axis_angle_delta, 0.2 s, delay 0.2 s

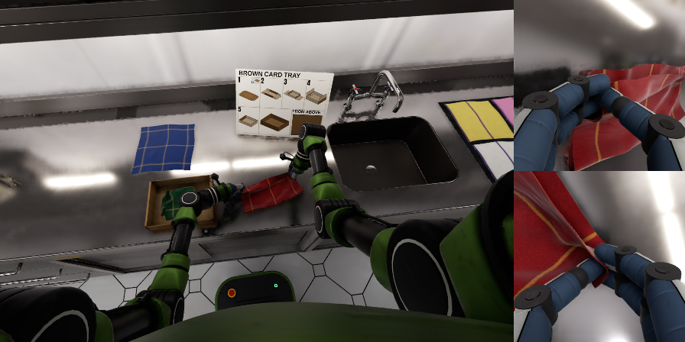R 559 -236 36, 19 9 -98, 93 -34 15, 0, tips 0 -5 146, 12 4 147, -12 3 148. L 504 2 39, 36 -52 -78, 14 -79 59, 0, tips 0 5 146, 12 0 146, -12 -5 148. Base. Camera 99 -10 928, 48 -7 -88, -15 -99 0

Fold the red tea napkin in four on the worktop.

right position: 0.4 0.0 -0.5; rotation: 0.54 0.76 -0.36 3.9; thumb: 0.0 1.4 -0.7; index: 0.0 -1.2 -0.6; middle: 0.0 -1.4 -0.7
left position: 1.4 0.2 -0.7; rotation: 0.06 0.09 0.99 1.3; thumb: 0.0 -1.4 -0.7; index: 0.0 0.9 -0.5; middle: 0.0 1.5 -0.7
base: 0.0 0.0 0.0
